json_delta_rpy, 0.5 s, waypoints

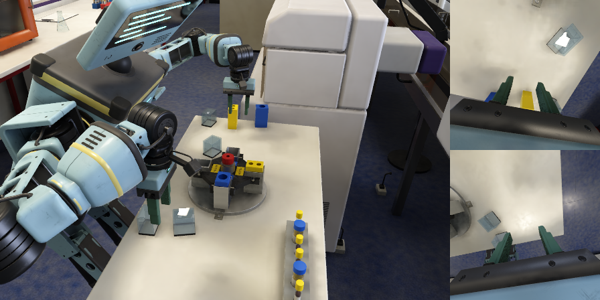R 329 -319 196, 0 1 -100, -1 -100 -1, 55. L 399 343 134, 0 0 -100, -100 -5 0, 48. Base. Camera 575 -911 727, -15 84 -52, 98 18 1

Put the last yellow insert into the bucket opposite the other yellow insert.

{"right": {"position": {"x": 0.0, "y": -0.1, "z": 0.1}}, "left": {"position": {"x": -39.6, "y": 121.1, "z": -13.0}, "rotation": {"roll": 0.1, "pitch": 0.2, "yaw": 1.2}}, "base": {"forward": -0.2, "left": 0.1, "turn_left": 0.0}}
